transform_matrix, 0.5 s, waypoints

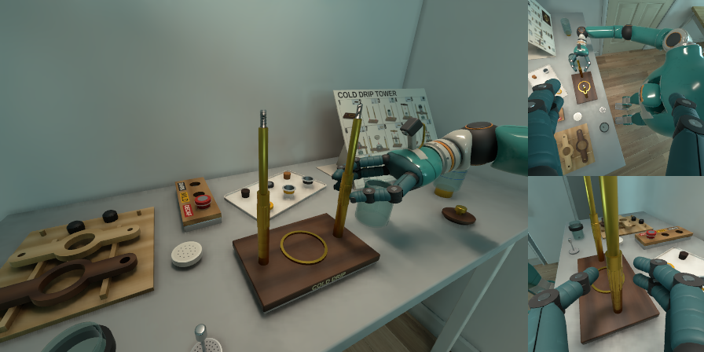R 505 -210 883, 1 96 -29, 100 -1 0, 42, tips 0 -30 146, 12 29 147, -12 29 147. L 380 85 1381, -16 -67 -72, -98 5 17, 126, tips 0 75 145, 12 -74 147, -12 -74 147. Base. Head -9 24. Camera 199 -14 1053, 90 -14 -41, -15 -99 0
right matrix: -0.003 1.000 0.006 0.505 0.292 -0.005 0.957 -0.210 0.957 0.004 -0.292 0.883; gripper: 0.042; thumb: 0.000 -0.030 0.146; index: 0.012 0.029 0.147; middle: -0.012 0.029 0.147
left matrix: 0.073 -0.985 -0.159 0.380 -0.737 0.054 -0.674 0.085 0.672 0.166 -0.721 1.381; gripper: 0.126; thumb: 0.000 0.075 0.145; index: 0.012 -0.074 0.147; middle: -0.012 -0.074 0.147
base: 0.000 0.000 0.000
head: -0.150 0.420

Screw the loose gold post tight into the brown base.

right matrix: -0.007 1.000 -0.011 0.505 0.265 0.013 0.964 -0.210 0.964 0.004 -0.265 0.875; gripper: 0.036; thumb: 0.000 -0.026 0.146; index: 0.012 0.025 0.147; middle: -0.012 0.025 0.147
left matrix: 0.067 -0.984 -0.164 0.379 -0.734 0.063 -0.677 0.085 0.676 0.165 -0.718 1.382
